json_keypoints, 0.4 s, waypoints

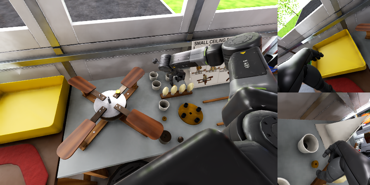R 427 -505 48, -24 -5 -97, 21 -98 0, 26, tips 15 18 124, 15 75 125, 7 43 74, -10 40 66, -21 39 60. L 446 351 325, 0 0 -100, -100 0 0, 96, tips 15 12 123, 21 -106 124, 4 -106 125, -13 -107 122, -28 -104 102. Base. Head -28 52. Camera 60 -35 646, 54 -29 -79, -47 -88 0
{"right": {"points": [455.9, -498.2, 164.1, 422.4, -482.2, 47.7, 431.9, -527.0, 47.8], "thumb": [14.8, 18.4, 124.3], "index": [14.9, 75.3, 125.2], "middle": [6.6, 43.2, 73.7], "ring": [-9.7, 40.1, 66.3], "little": [-21.4, 38.7, 59.8]}, "left": {"points": [446.5, 350.7, 445.1, 388.3, 350.5, 325.2, 504.3, 350.5, 325.0], "thumb": [15.0, 12.0, 123.1], "index": [21.1, -105.7, 124.2], "middle": [4.0, -106.2, 125.3], "ring": [-12.5, -106.9, 121.5], "little": [-28.1, -104.4, 102.2]}, "base": [0.0, 0.0, 0.000], "head": [-0.488, 0.909]}

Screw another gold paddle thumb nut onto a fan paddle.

{"right": {"points": [456.7, -499.7, 133.1, 424.1, -481.6, 16.8, 430.7, -527.1, 16.9], "thumb": [14.8, 18.2, 124.3], "index": [14.9, 74.8, 125.2], "middle": [6.6, 43.7, 73.1], "little": [-21.2, 38.6, 59.9]}, "left": {"points": [446.8, 350.7, 444.9, 388.6, 350.5, 325.0, 504.6, 350.6, 324.8]}, "base": [0.1, 0.0, 0.000], "head": [-0.486, 0.907]}
